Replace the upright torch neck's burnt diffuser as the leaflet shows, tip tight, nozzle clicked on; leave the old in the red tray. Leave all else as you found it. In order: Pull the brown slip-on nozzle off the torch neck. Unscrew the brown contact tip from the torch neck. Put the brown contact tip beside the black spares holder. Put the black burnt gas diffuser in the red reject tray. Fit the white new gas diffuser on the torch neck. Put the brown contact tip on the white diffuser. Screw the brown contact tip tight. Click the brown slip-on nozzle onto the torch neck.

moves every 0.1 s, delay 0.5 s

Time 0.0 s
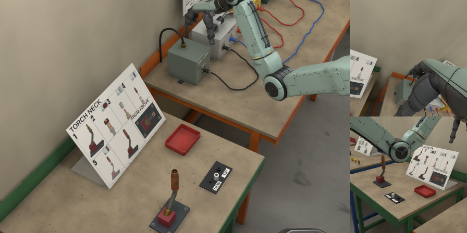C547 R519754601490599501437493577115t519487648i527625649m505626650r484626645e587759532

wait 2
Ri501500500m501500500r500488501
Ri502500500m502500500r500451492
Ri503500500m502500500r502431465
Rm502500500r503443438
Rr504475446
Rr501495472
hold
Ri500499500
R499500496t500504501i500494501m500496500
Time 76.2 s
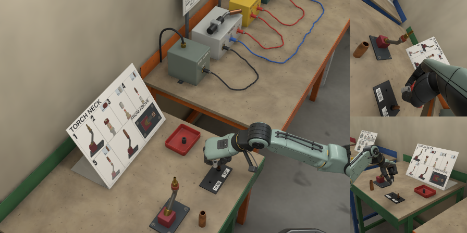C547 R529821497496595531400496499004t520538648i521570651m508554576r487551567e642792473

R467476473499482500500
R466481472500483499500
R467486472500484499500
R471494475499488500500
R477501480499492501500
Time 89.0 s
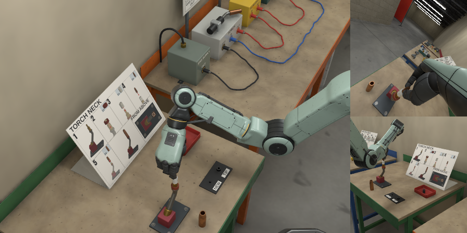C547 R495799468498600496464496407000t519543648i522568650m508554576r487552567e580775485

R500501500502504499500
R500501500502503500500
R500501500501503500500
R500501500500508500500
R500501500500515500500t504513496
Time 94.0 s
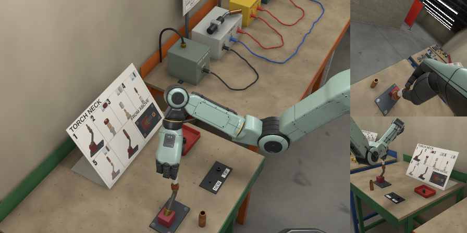C547 R495799468500600499477499403000t520543648i522569649m508552587r487548577e576773485

R500499501500541501500
R500499500500540501500i502488496m500500497r500501497
R500499500501540500500
R500499500501539500500m500501498r500501498
R500500500501538500500
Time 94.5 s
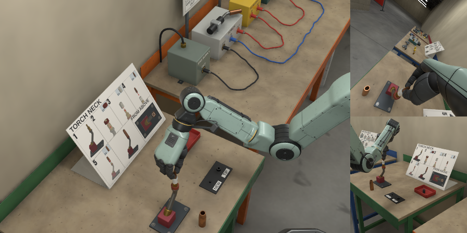C547 R495799468501600500426500432000t520543648i522569650m508552581r487549572e590782480

R500499500501539500500m500501498r499502499
R500499500501539500500
R500500500501539500500
R500500500501541500500
R500500500501541499500
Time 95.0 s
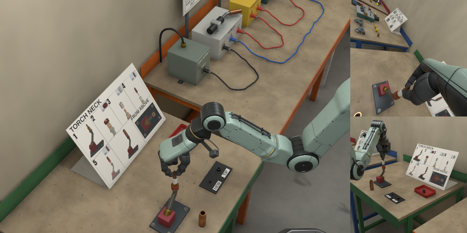C547 R495799468500600499400500502000t520543648i522569650m508553577r487550568e599786473

R500499500500538499500
R500499500500532499500t501511497i501491497
R500499500501519499500t501504499i501497499
R500499501501504499500t501500500i500501500
R500500501500487499500t501500500
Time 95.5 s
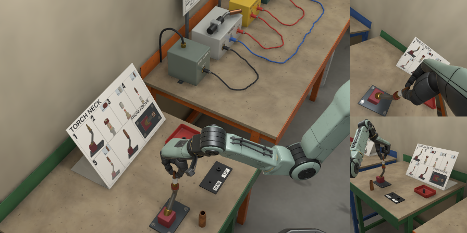C547 R495799468499600500429499571000t520543648i522568650m508554575r486552568e593783464

R500500501500473499500t501500500i500501500
R500500501500464499500t501500500i500501500
R500500501500460500500t500498499i499503500
R500501500499459500500t499496499i499504500
R500501500499459500500
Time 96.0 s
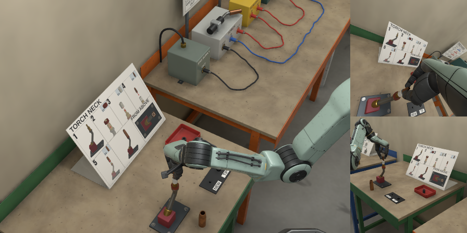C547 R495799468499600501458499591001t519541649i522569650m508554575r486552568e588780462

R500500500499460500500t500498500m500499503r500499503
R500500500499461500500i500501500m500499505r501497507
R500500500499461501500i500501500m500499509r501497508
R500501500499460500500i500501500m500501506r500498507
R500500500499460500500m500500504r500500505
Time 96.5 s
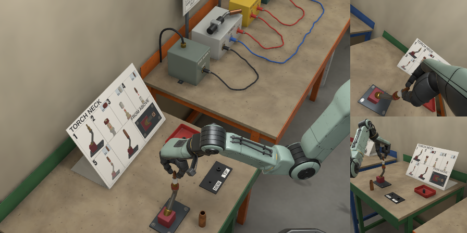C547 R495799468500600500409500541006t520538648i521573650m508554575r486552568e598785470

R499500500499460500500m500500503r500500503
R499500500499458500500t500503500i500498500m499500505r500500502
R500500500499457499500t500504500i500496500
R500500500499457499500
R500500500499461499500t500503500i501496500m500500501
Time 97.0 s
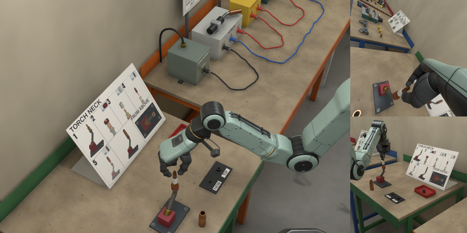C547 R495799468500600501405500468008t520536648i521575650m508553584r486548577e595784477

R501499500499468499500t500503500i501496500
R501499500500482499500t499503500i500496500
Rt500504500i500501500
R501500500500499500500t500503499i500496498
Rt501508497i502490496m500500497r500500497
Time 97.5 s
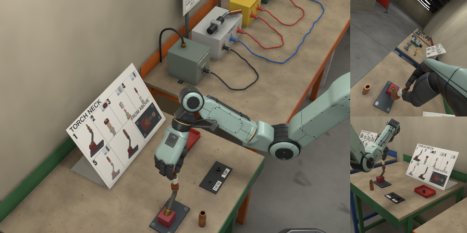C547 R494799468499600500456500410003t520540648i521572650m508553589r486548580e579775484

Rt502513495i503485495m500500496r500500496
R500499500500504500500i503485495
R500499500500515500500m500500496r500500497
R501499500500528500500m500500496r500500497
R501499500500537500500t502513496i501487496m500500496r500500497
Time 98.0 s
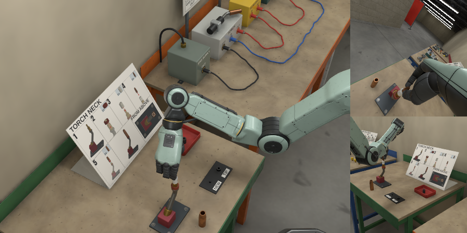C547 R495799468500600500478500403000t519543648i521570650m508553589r486548580e575773485

R501500500500542500500m500500496r500501497
R500500501500543501500m500500496r500501497
R500500501500541501500
R501500500501540500500t504513496m500500497r500501497
R500500500501540500500
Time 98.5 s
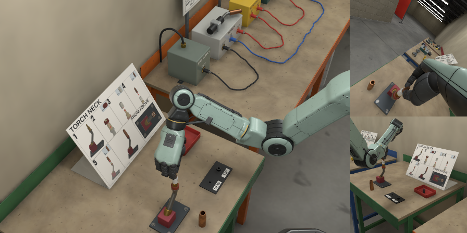C547 R495799468500600500450500414000t518543648i523568650m508553583r486549574e584778483

R500500501501539501500m500501498r500501498
R501500500501539501500
R501500500501539500500
R500500500500539500500
R500500500500540499500
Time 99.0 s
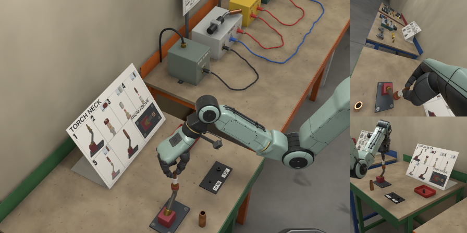C547 R495799468500600499403500475000t518543648i522568650m508553577r486550569e598785475

R500500500501541499500
R500500500501540499500
R500500500501537499500
R500500500501530499500t503510497i501492497r500501500
R500499500500516499500t501502499i500498499r500501500
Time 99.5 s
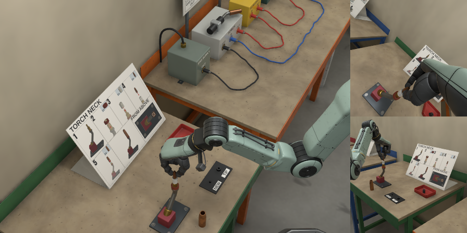C547 R495799468499600499413500549000t519542648i522568650m508554576r486551568e597784468

R500499500500500499500t500499500i500501500r500499500
R500500500500483499500r500499500
R500500500500471500500i500501500
R500500501500464500500t501499500i500501500
R500500501500459500500t500497500i499504500
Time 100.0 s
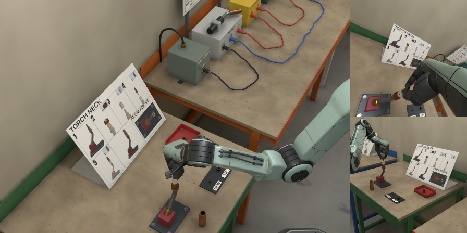C547 R495799468499600500460499592000t519542648i522568650m508554576r486551568e586779461

R500500500499458500500t500496500
R500500500499460500500i499504500m500500502r500500502
R500500500499461501500t501499500m500501505r500499506
R500500500499461501500i500502500m500499508r500499506
R500500500499461500500m500496507r500499507
